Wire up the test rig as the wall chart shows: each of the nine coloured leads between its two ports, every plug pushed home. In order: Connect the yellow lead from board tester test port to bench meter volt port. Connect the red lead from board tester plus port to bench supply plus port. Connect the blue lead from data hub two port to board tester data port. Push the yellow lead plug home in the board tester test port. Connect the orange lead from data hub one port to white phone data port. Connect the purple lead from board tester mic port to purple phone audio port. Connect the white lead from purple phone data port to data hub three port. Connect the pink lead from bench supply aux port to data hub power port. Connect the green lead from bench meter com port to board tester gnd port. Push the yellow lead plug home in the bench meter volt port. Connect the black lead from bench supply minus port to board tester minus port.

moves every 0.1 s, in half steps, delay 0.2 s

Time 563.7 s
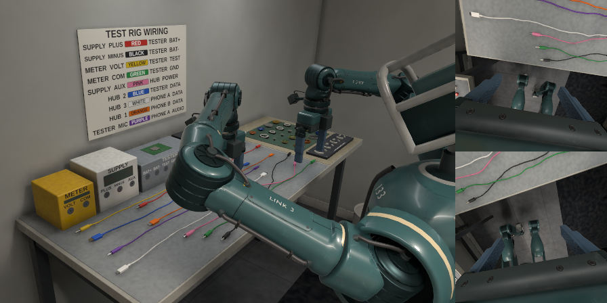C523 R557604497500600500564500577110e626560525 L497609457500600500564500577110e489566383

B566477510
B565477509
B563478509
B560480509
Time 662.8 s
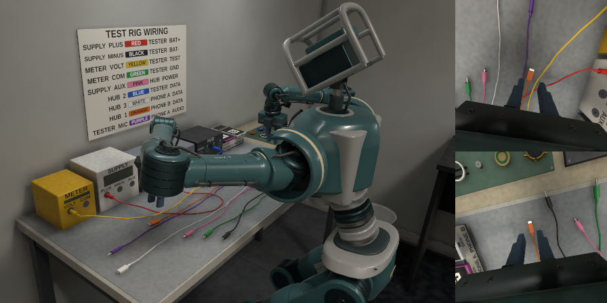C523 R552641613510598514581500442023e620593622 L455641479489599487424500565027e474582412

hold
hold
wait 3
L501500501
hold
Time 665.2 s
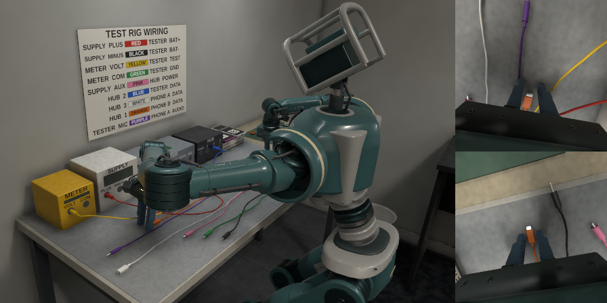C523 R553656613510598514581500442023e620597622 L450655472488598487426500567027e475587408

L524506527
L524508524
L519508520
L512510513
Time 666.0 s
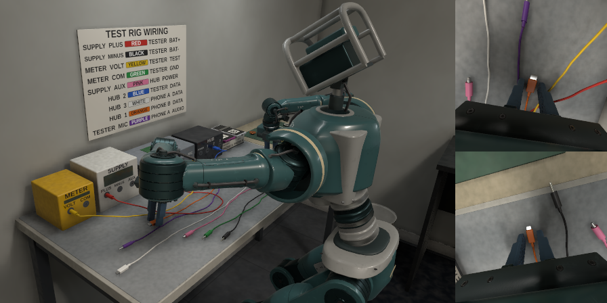C523 R553656613510598514581500442023e620597622 L455655478488598486426500567027e472585413

L501498501
L503498503
L506500506
L503504506
L500508503
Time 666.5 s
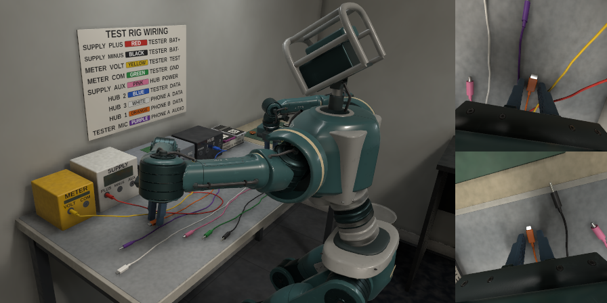C523 R553656613510598514581500442023e620597622 L456655479488598487426500567027e472585413

hold
hold
R500504500500502500477 L500502500500500500473
R500502500
L499502501
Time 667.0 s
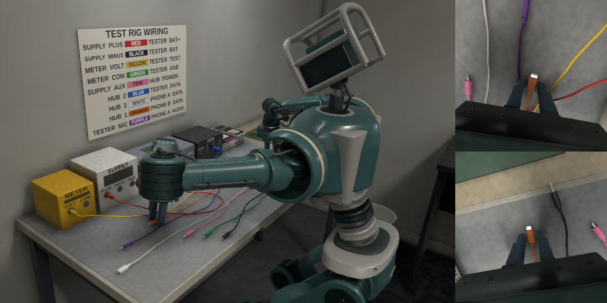C523 R553656613510598514581500442023e620597622 L456656479488598487426500567027e472585414

hold
hold
R499500499 L499502499
R493496493 L495498491
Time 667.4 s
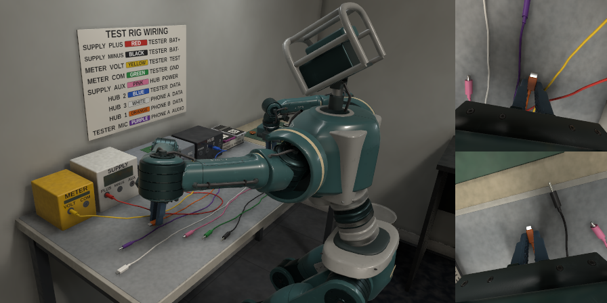C523 R553656613510598514581500441011e620597622 L456656479488598487426500567015e472585414

R486490483 L489492480
R475478466 L481480466
R466468453 L475470454
R460464447 L477458450
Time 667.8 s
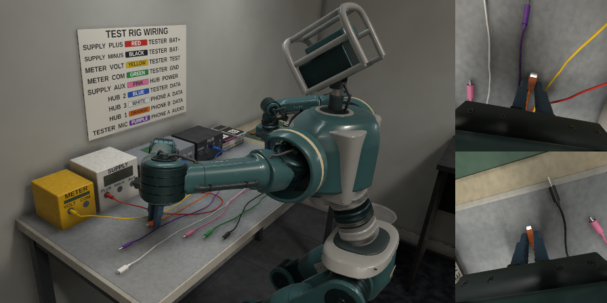C523 R550654609510599514581500441011e616597623 L453654475488598487426500567015e475587409

R454462447 L483446453
R453462448 L488436459
R456464454 L494436465
R467472465e451476495 L496452473
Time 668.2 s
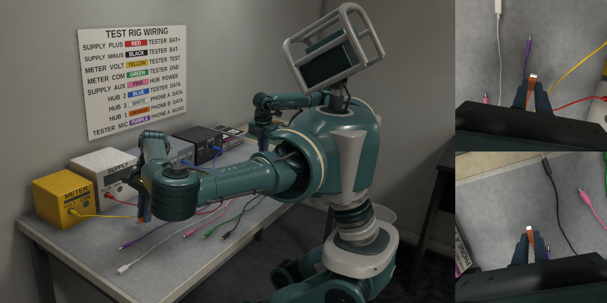C523 R540646597510598514581500441011e602595623 L450642465488599487426500567015e481589401

R478482477 L497470483
R489492488 L499486493
R497498497500498500500
hold
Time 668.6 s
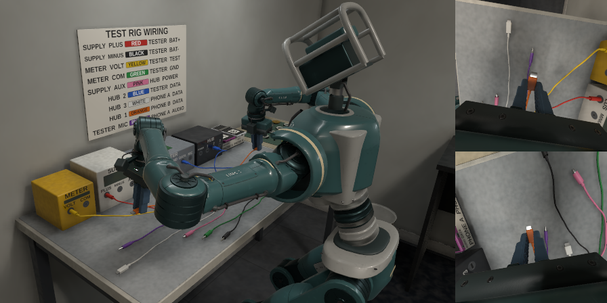C523 R535641592510599514581500441011e594591622 L449635461489599487426500567015e483589399

L500500500
hold
R499500504500498500500 L501500504500502500500
R496500513500488500500 L504500518500508500500
R491500525500476500500 L508500543500516500500e481476524
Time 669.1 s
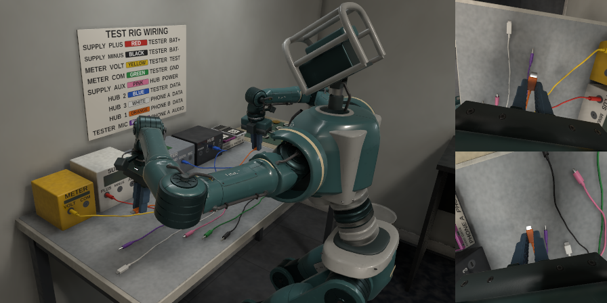C523 R535641592510598514582500442011e594591623 L449635461489598487426500567015e483589399

R484498541500460500500 L513500574500526500500e468456545
R479496553500446500500 L516500601500534500500e456450567
R482494556500440500500 L522502615500540500500e452454585
R488494556501440501500 L527502621503542500500e457458591
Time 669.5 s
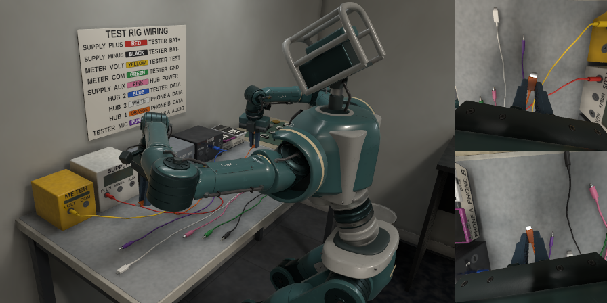C523 R531641600506598516595500468011e596592623 L451635476486598489439501580015e476581409

R493494554501440501500 L533502621503542500500
R498494549500438500500 L540502620501542499500
R502494548500438500500 L546502617501542499500
R506494547500440500500 L549502617503542500500e484478607
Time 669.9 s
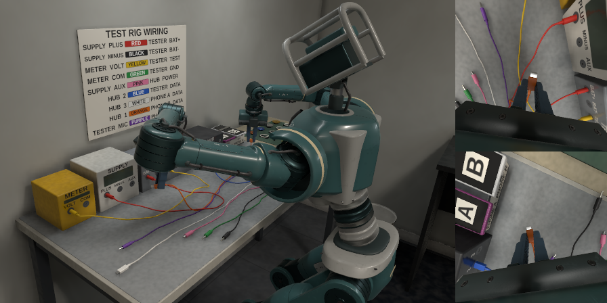C523 R530640612498598517599500513011e603592623 L458635501484598493467501594015e467573430

R509494544500440500500 L552502614501540501500e492480610
R509496544500438500500 L553502613500540500500e499486609
R508498545501440501500 L556502613501538499500
R506500544501444501500 L557502611503538500500
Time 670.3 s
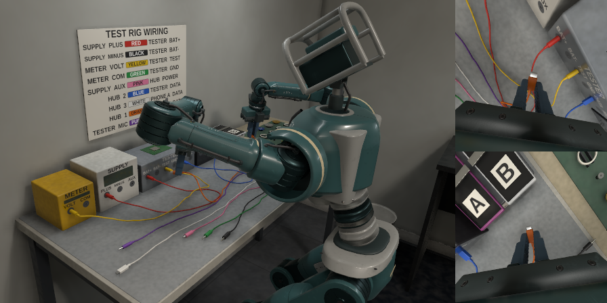C523 R531639622491599514583500555011e611592623 L469636526483598499497501600015e465569454

R498512541501454499500 L559502610503538500500
R489524535501468499500 L559502610500538500500
R484530524500484500500 L559502610500538500500
R486526514 L559500610503538500500e542508596
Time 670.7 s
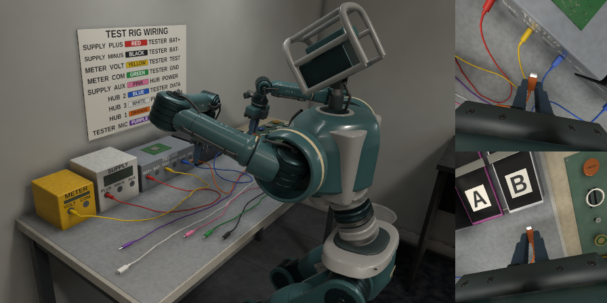C523 R531641631487599511560500580011e613594623 L482636551483599504525501597015e469570478

R491514505 L557502609503538500500
L550506601501536501500
L531518584501528501500
R500498497500498500500 L510528562503518500500
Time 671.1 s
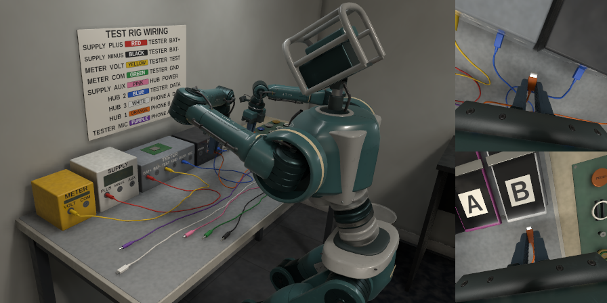C523 R529645633486598510559500581011e612595623 L494637574485599508551501586015e480574498

L492532538
R500500500 L484526518
L487514507
hold
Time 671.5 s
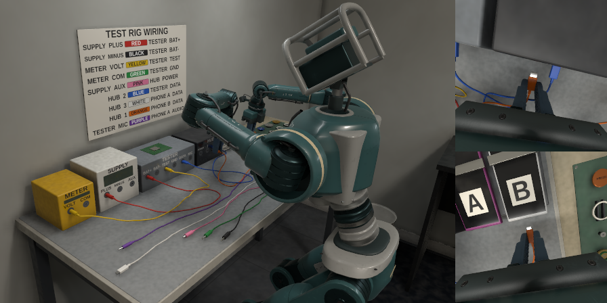C523 R529644632486598510558500581011e612595623 L494643583486599510558500581015e484579506

L499502499
hold
R499500501 L496500501
R491500508 L490500507
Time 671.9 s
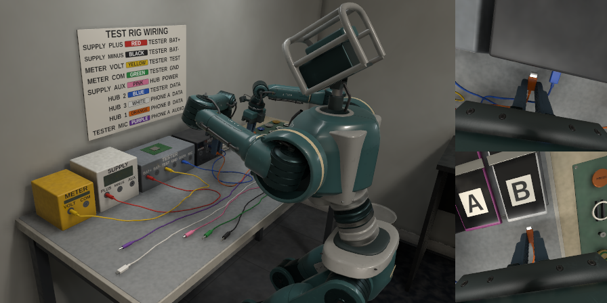C523 R529645632486598510558500581011e612595623 L494644583486598510558500581015e484580505

R487502512 L487500510500502500500
R487502512 L486500508
R489500508 L489500508
R486498508 L489500508
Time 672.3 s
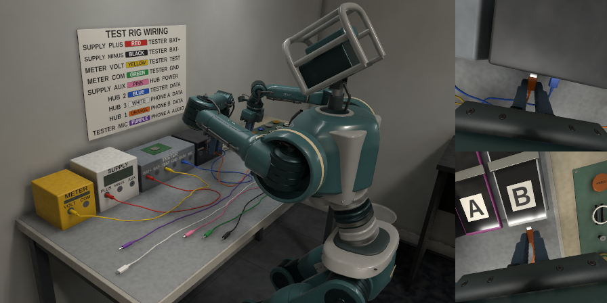C523 R527645635486599510558500581011e610595623 L491644585486598510559500581015e484580506

R484502510e486494500 L487500510
R487500510
hold
hold
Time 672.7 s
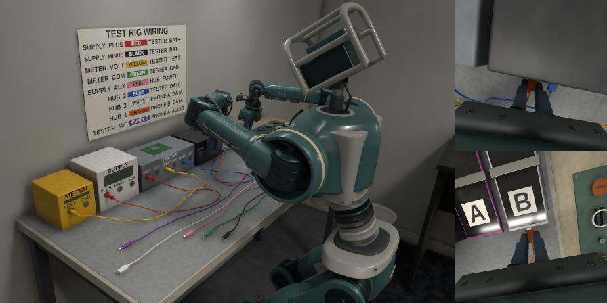C523 R526645635487599509558500581011e607594623 L490644586487599510559500581015e485581507

R486502511 L487500507
R480502514 L483500511
L480500514
L476500515
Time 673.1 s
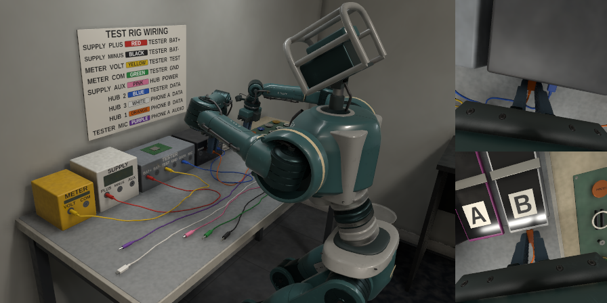C523 R525645636488599509558500581011e606594623 L490644586487599509559500581015e485582508

R493502504
R501502499 L484500510
R503502497 L491502503
L499502499
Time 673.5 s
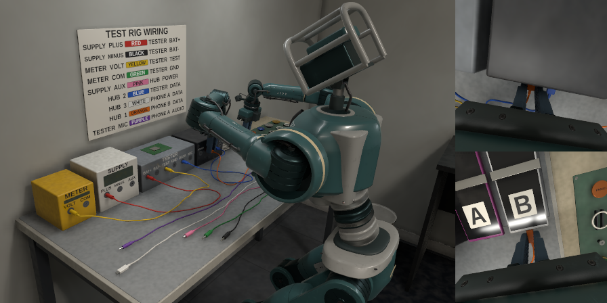C523 R525645636486599510558500581011e607595623 L489644587488599509559500581015e486582508

L500500497
hold
L500500497
hold
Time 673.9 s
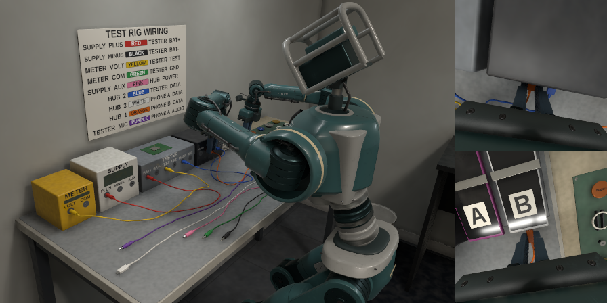C523 R525645636486598510558500581011e608595623 L489644587486598511559499581015e485581507

R501500499499500499510 L500500497499500501510
R501500499499500499509 L500500497497498500509
R501500499
L500500500500500500500
L501498499
R501496499 L503484497
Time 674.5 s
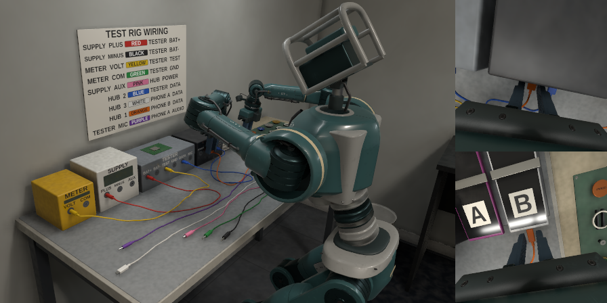C523 R525645636486599510558500581020e608595623 L489644586486599510558500581024e485581507

R501488499 L506468492500498500495
R506476497 L498460466500492500500
R507468493500502500500 L483462436500486500500
R506466480500508500500 L466476407500478500500
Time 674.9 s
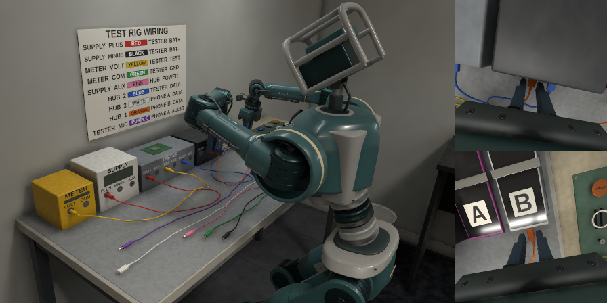C523 R526643635486599510558500581020e608594623 L490640585485598510557500582019e483577504

R503470469500514500500 L455494390499472499500e445474406
R499484453500522500500 L448504383499468499500e448480397
R495498441500530500500 L447506382499468499500e455486393
R491504436500534500500 L449506380499470499500e462492392
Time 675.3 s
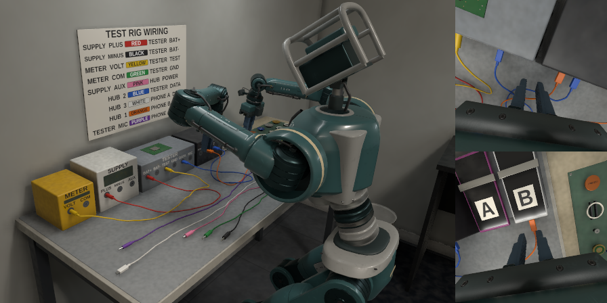C523 R527636630487598511564500577020e608592623 L482636564484598508542500591019e472572485

R491506436499536499500 L449506380499470499500e471496389
R491506436499536499500 L448504383500468500500
R493504435500536500500 L447506382497468500500
R493504435500536500500 L449506380497468500500
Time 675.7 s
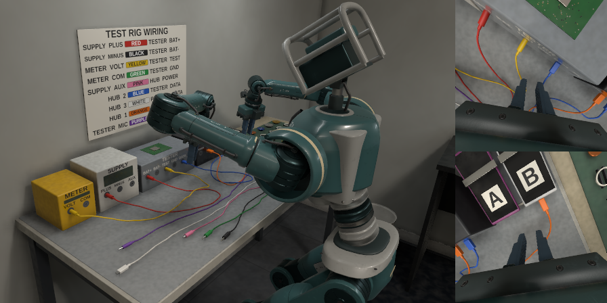C523 R525637615491599514584500555020e603591623 L470637535483598504517499598019e465571461

R490504435500536500500 L449506380499468499500
R490506435500534500500 L448504383500468500500e513516387
R491506433500534500500e453490492 L447504382499470501500e522518390
R493504435499536499500 L450504382497470500500e527526396
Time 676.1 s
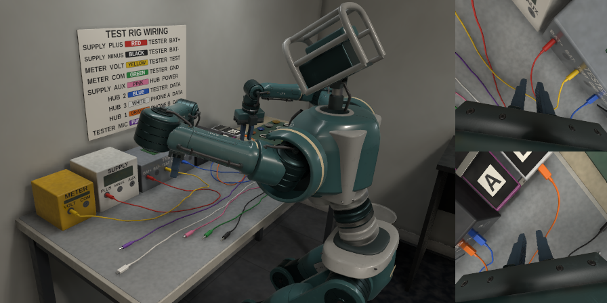C523 R523638600494598517595500531020e594591622 L459638510483599500494499600019e466574435

R493504435499536499500 L450504382499468499500e533534402
R493506435500536500500 L448504383500468500500e540536406
R493506435500536500500 L448504383499470501500
R491506433499536501500 L448504383499470501500
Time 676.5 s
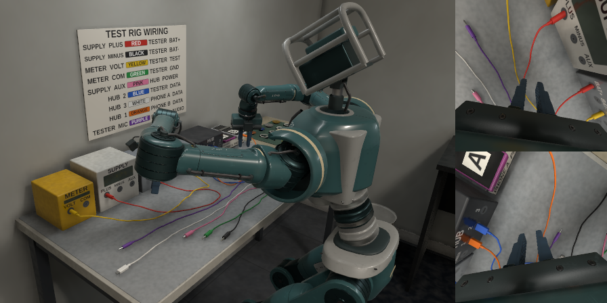C523 R521639588499598518600500508020e583589620 L449638487484599496473499596019e473581413

R491504433499534501500 L450504382497468500500
R491504433500534500500e448478475 L450504382499468499500
R493504435500536500500e445474469 L447504382500470500500
R493504438500534500500e450486471 L447504382499470501500
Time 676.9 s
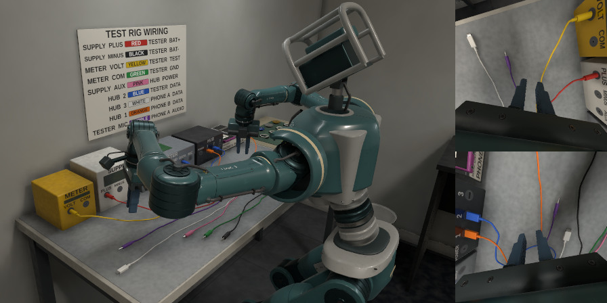C523 R520640573503599517598500482020e571587615 L439639462485599492452500588019e483590398

R493506440500532500500e454496472 L448504383499470501500
R494506450500528500500e462500475 L451504389499470501500
R495502460500522500500e471496478 L457502397499472501500
R496500473499514501500 L468500423499480501500
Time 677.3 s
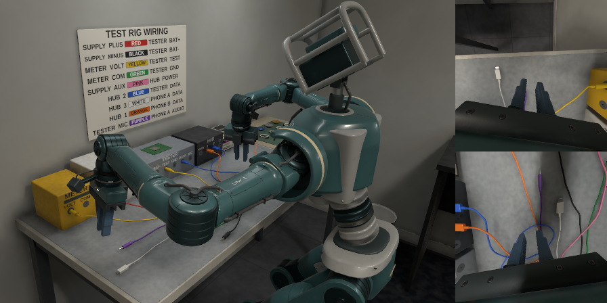C523 R518641560507598516591500458020e561585609 L428640436488599489433500575019e491596392

R496500484499508501500 L478500451499488501500
L488500479499494501500
hold
hold
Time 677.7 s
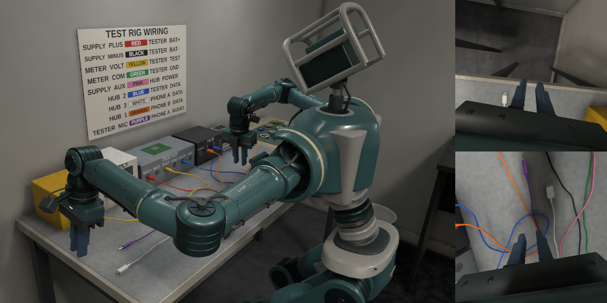C523 R517641555509598515586500450020e558585607 L422641421489599487424500565019e492597390

hold
hold
B500496500
B500490500
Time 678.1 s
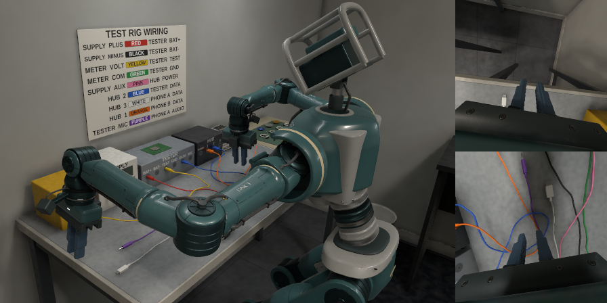C523 R517641555508599515586500450020e558585607 L422641421488598487424500565019e492597391

B500483499
L501498501 B500477499
B500472499
B500469499
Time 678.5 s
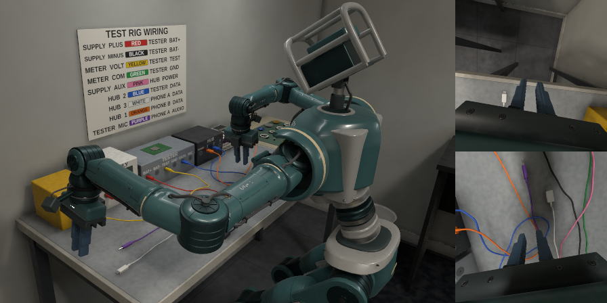C523 R520641559509598515586500449020e562585612 L425641426488598487424500565019e496597396

B500467499
B500466499
B500467499
B500470499
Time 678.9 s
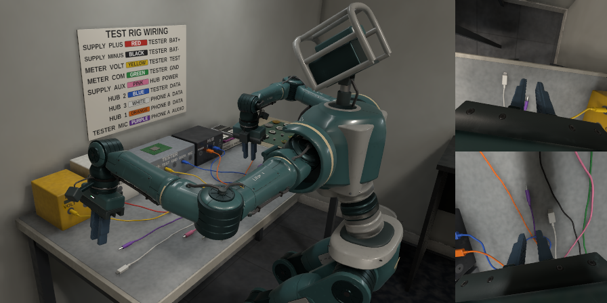C523 R529641570509599515586500449020e571585624 L433641437488598487424500565019e504597408

B500475499
B500480499
B500485499
B500492499
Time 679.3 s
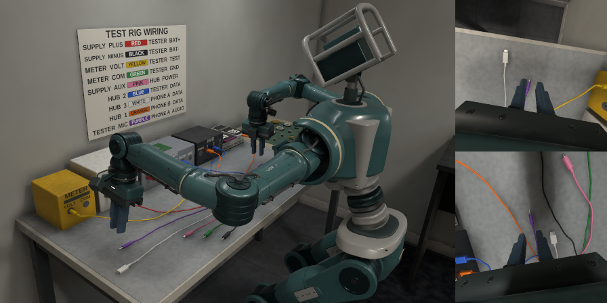C523 R536641581509599515586500449020e578585633 L440641448488598487424500565019e510597417

hold
R500500497
hold
hold
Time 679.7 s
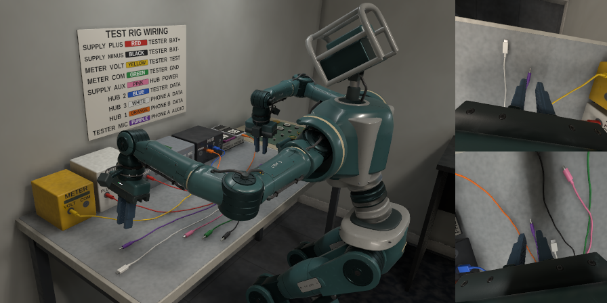C523 R538641583509599515586500449020e579585635 L441641451488598487424500566019e511597419

hold
hold
R500512500 L501512501
R501526501 L504526501500498500500
R501542501500502500500 L506542500500496500500
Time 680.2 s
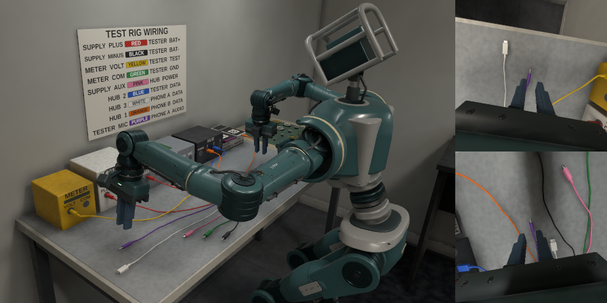C523 R538641583509599515586500449020e579585635 L441641451488598487424500566019e511597419

R501552501 L507552502500496500500
R501548501500502500500 L504550501
R500540500 L501538501501498499500
R500530500 L501530501
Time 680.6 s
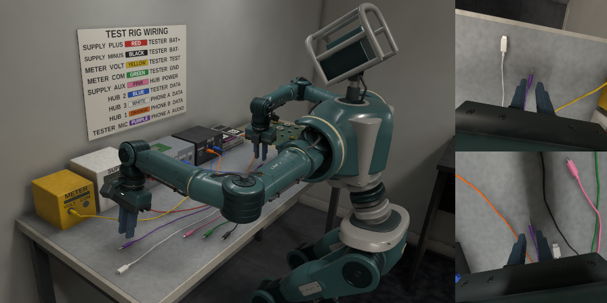C523 R539651583509598515585500448020e579591635 L443650451489598486423500564019e512598418

R500524500 L500524500500500500500
R500514500 L500512500
hold
hold
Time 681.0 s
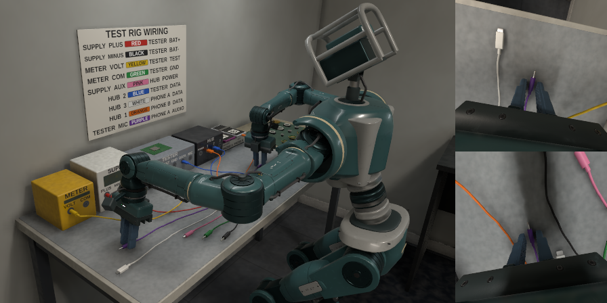C523 R539656583509599515585500448020e579593635 L443656451489598487423500563019e512598418

R500504500500500500480 L500504500500500500481
R500502500 L500502500
hold
hold
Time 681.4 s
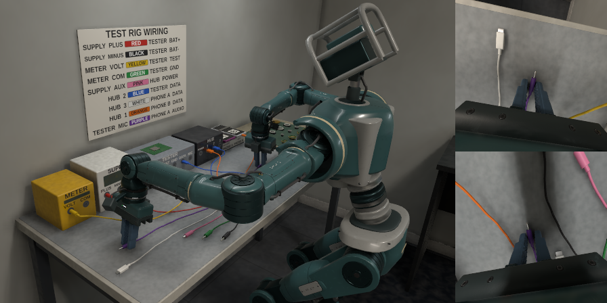C523 R539656583509599515585500448008e579593635 L443656451489598486423500563008e512598418

hold
R499500501 L499498501
R499490501 L499484501
R499476501 L499466501
R500456500500498500500 L503444509500504500500
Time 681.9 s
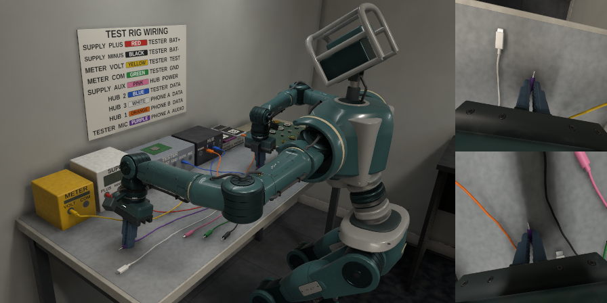C523 R539656583509599515585500448007e579593635 L443656451489598486423500563007e512598418

R499444501500494500500 L504430524500510500500
R494450508500484500500 L510444560500524500500
R490464515501474499500 L517468595499538499500
R484474521500464497500 L520486616499546499500
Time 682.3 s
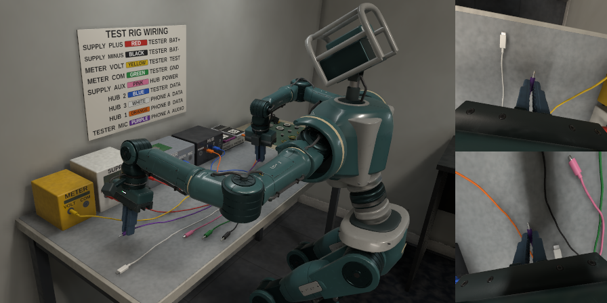C523 R538645584508599515588501453007e580588635 L444642458487598488429499570007e510597420

R481480524500458500500 L523492622500550500500
R478486526500454500500 L532496622500550500500e465466539
R478492526500450500500 L540496620501548499500
R477494528500448500500 L544494618503548500500
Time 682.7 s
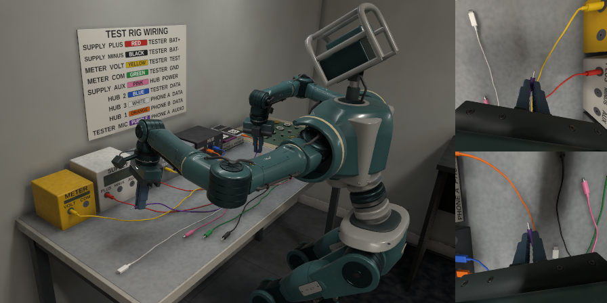C523 R535641588504598517597500477007e582586636 L448640480484598491454501589007e502590427

R478494526500448500500 L550498616501546499500
R478494526500450500500 L553496616500546500500
R478496526500450500500e515498510 L554494614500546500500
R478496526500448500500e518494510 L556494613503546500500
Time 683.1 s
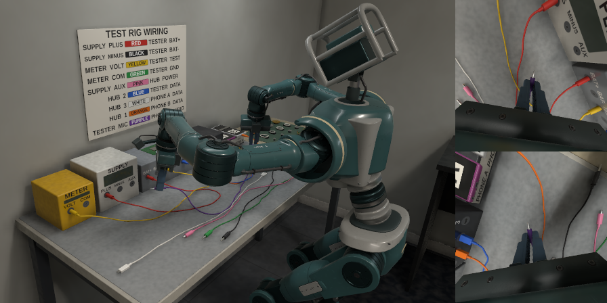C523 R530640594498598517599500515007e585586638 L458639506483598497488501599007e494584439

R478496526500448500500 L559496613501544499500e469470577
R478494526500450500500 L560496611500544500500e472470586
R477494525500450500500 L560494611500544500500e477470592
R477500525500452500500 L559496610501544499500
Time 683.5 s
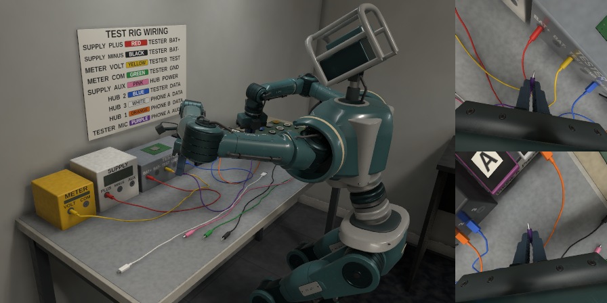C523 R525639600491599515586500551007e588585640 L470638530483599503522501598007e487577457

R477506525500456500500 L555498606501542499500
R474516525500466500500 L538510591503534500500
R474526522500478500500 L517524570503524500500
R480526517500490500500 L496530542500512500500
